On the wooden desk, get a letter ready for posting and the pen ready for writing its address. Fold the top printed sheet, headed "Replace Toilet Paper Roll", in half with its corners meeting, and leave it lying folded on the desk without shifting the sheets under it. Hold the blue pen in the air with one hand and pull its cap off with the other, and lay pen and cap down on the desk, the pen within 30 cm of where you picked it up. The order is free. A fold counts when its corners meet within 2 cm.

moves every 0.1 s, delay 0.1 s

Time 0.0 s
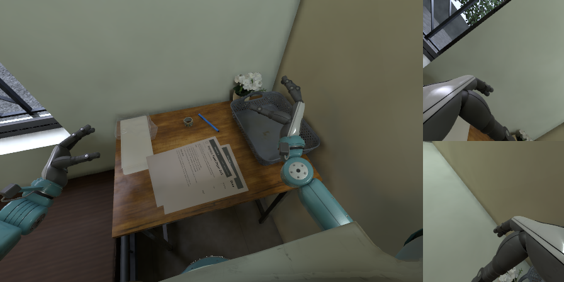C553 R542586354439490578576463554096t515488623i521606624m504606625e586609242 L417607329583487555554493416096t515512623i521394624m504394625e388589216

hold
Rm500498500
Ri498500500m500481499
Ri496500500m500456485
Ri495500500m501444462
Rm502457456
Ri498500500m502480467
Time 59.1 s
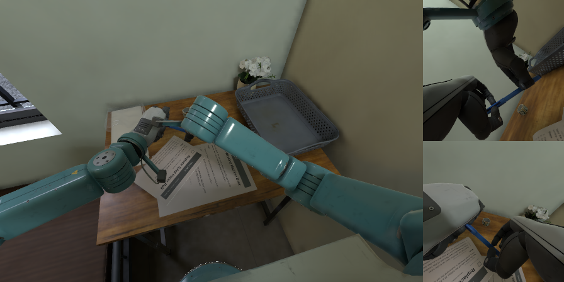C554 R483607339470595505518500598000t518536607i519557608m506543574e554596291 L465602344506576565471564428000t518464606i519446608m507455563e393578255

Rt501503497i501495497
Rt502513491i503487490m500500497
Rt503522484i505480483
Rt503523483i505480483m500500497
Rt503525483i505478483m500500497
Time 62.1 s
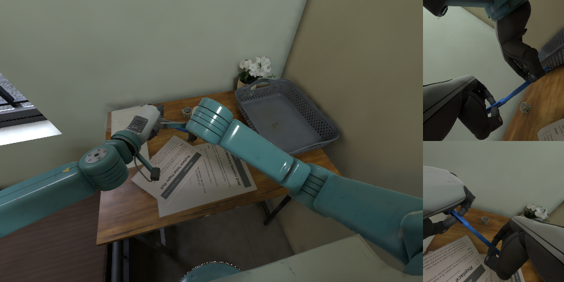C554 R485608338470595505518500598000t519537606i519555609m506545563e556597290 L462601344505576565471564428000t517464606i519446608m507455563e391576255

R504501499t501518489i504481485 L494498501t503482490i505518485
R506502499t501516490i504482486 L491497502t503484491i504517486
R506502499t501515491i504483487 L490497502t503485492i504516487
R506502499t500514492 L490497502t502486492i504516488
R506501499i503484488 L492497502t501486493i503515489
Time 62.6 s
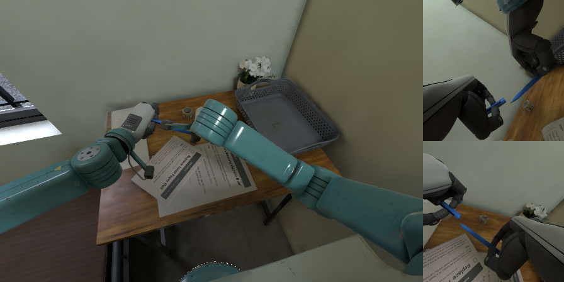C554 R487609338470595505518501598000t519537606i519554609m506545563e559597290 L458600345505576565471564428000t518464606i519446608m507455563e389574253

Rt500514492 L495498501t501487493
Rt500513492i503485489 Li503514489
Rt500513493
L500501500t502488494
hold
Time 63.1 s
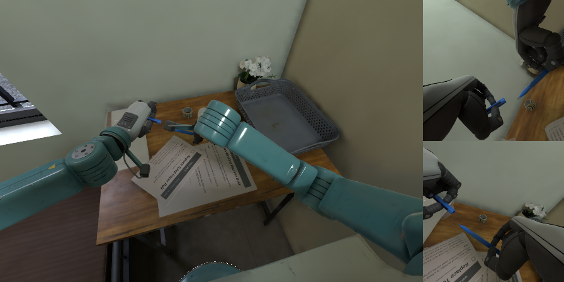C554 R489609337470595505518500598000t518537606i519554609m506545563e560597289 L456599345505576565471564428000t518465606i519446608m507455563e388573253

R501501504t500511494i502487491 L498502496499500500500t501489495i502513491
R503503512500500499500t500510495i502488492 L494504490496499499500t501491496i502512492
R505505521500500497500t500509495i502489492 L490507481493499498500i502511492
R507508529499500497500 L487511475490499498500t501492496i502510492
R508514535499500496500t500508496i502490493 L484515469488499497500t501492497i502510493e483488481
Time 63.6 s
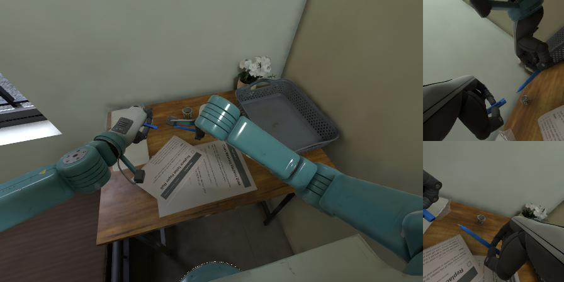C554 R490611343473596505518500598000t518536606i519554609m506545563e560596291 L453601340506580560473559424000t518465606i519446608m507455563e385572250

R509521538500500496500 L482518465487498497500t500492497e481486477
R509525539500500496500 L482520462486498497500i502509493
R509527538500500497500t500508496 L482523461486499496500
R508528532500500497500i500491493 L483525461487499496500
R506529522e498497504 L484526462487499497500
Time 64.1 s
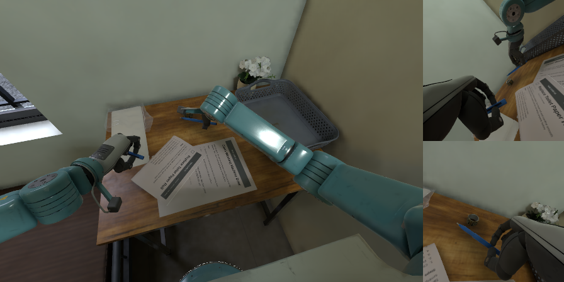C554 R494621361479598503518501598000t518536606i521554608m506545563e560593296 L445611323509590542478543413000t518465607i521446608m507455563e376567238

R503528512501500498500e498500501 L485525462488499497500t501493497
R501525505t500507497i499491494 L486524463489499497500
R499521501 L487525468490499498500i499509494
R500515500 L491526477491499498500
R500509500 L495527487494499498500
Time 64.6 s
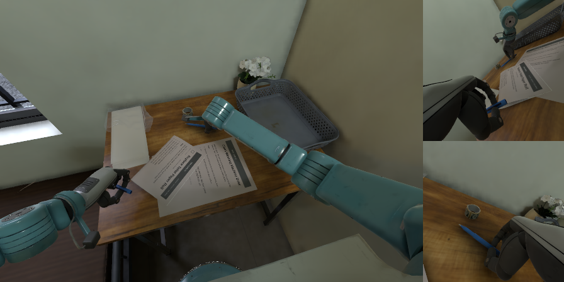C554 R496635368482598504518500598000t518536607i519554608m506545563e558593296 L437625302514597522482524405000t518466607i522446608m507455563e371563225

R500504500 L498526494497499499500
L499521499499500500500
L500515500
L500509500t502492497
L500504500
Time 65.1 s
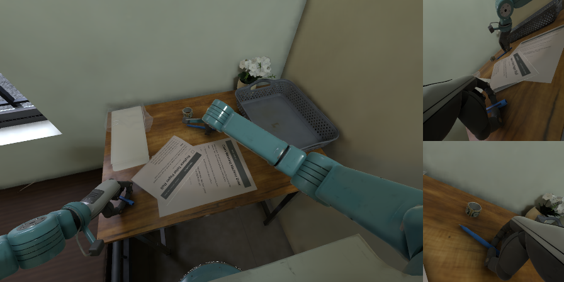C554 R496637367482598504518500598000t518536607i519554608m506545563e558593295 L436636299515597518483520404000t518466607i522446608m507455563e373566223

hold
hold
Rt500504498i501495497 Lt501496498i498505497
Rt500500501i500499500 Lt499500500i500501500
Rt500499500i500501500 Lt500501500i501499500
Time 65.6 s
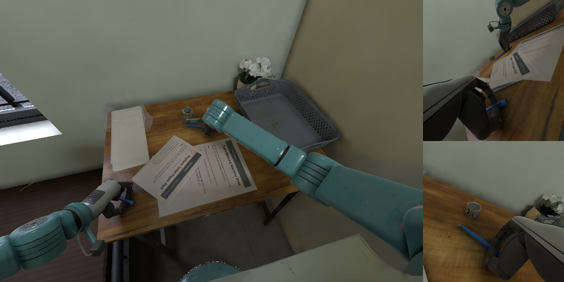C554 R496637367482598504518500598000t518536607i519554608m506545563e558593295 L436636299515597518483520404000t518466607i522446608m507455563e373567223

Rt500498500i500502500 Lt500502500i501498500
Rt500497500i500503500 Lt501503500i501498499
Rt500497500i500503500 Lt500504500i500497499m500500501
Rt500491500i499510499m500499504 Lt500509501i499489500m500501505
Rt500493499i499510499m500498507 L500501500t499510501i497490500m500502507
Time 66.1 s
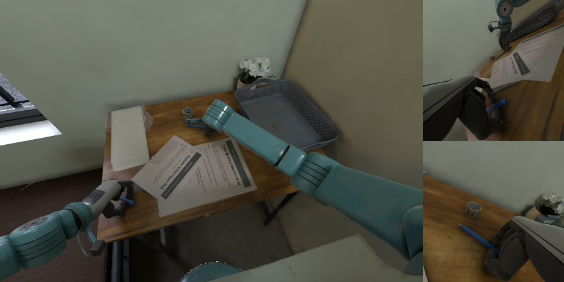C554 R496637367482598504518500598004t518532607i519557608m506545563e558593295 L436636299515597518482520404005t518469606i523443608m507455564e373567223

Rt500496500m500499509 Lt499510501i496493500m500501507
Ri499503500 Lt499507500m500500506
Rt500501500m500501505 Li498499500
Li498500500m500500503
R500498500 L500500499
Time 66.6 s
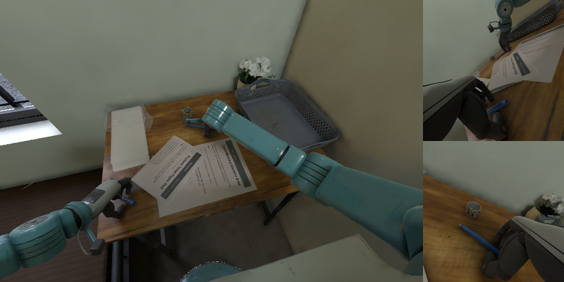C554 R496637367482598504518500598013t518527607i517567608m506543573e558593295 L436636299515597518482520404017t517477606i518434608m507457573e373567224

R500494500 L500496499t499502501i499500500e498496501
R501489499 L500491500t499500500e497493501
R502484496 L500485500t500498500
R503481494t500499500i500501500 L500481500t501496500i500499500
R503479493 L500478500
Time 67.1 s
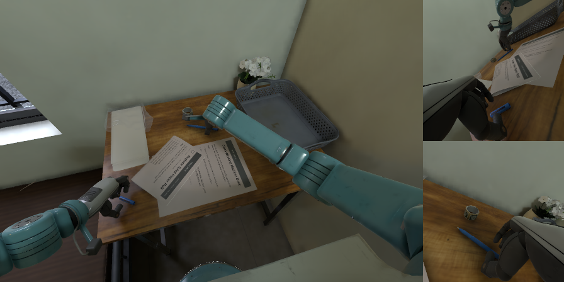C554 R497632366482598504518499598012t518527606i517567608m506544574e559593295 L436632299515597518483520404017t517478606i517434608m507457574e372564224

R503477493t500498500i500502500 L500476501t500498500i500498500
R504473493 L500473500t500499500
R504472493t499498500 L500472500i500498500
R503475494e505494506 L500475500t500501500
R502483495i500501500 L500483500t500501500
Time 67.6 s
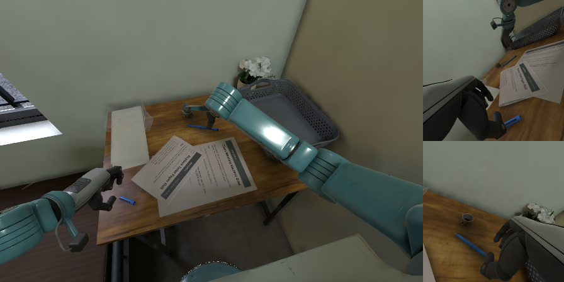C554 R499619363481598504518499598016t517525606i517569608m506544574e562592296 L436618299515597518483520404016t517475606i517431608m507457574e370558223

hold
hold
hold
R500500500 L500500500
hold
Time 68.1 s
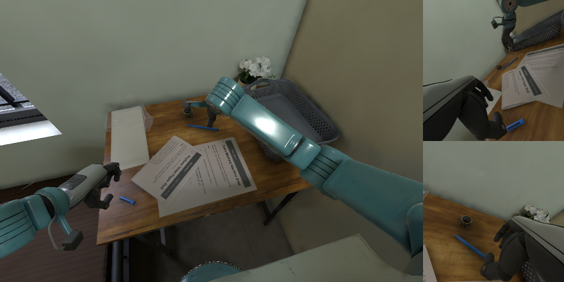C554 R499616362482598504518500598017t517525606i517569608m506544574e563590298 L436615299515597518482520404017t517476606i517431608m507457574e369556222

hold
hold
hold
hold
hold
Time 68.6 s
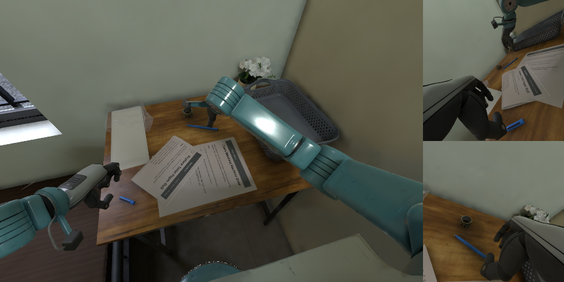C554 R499616362482598504518500598017t517525606i517570608m506544574e563590298 L437615299515597518483520404017t517476606i517431608m507457574e369556222

done
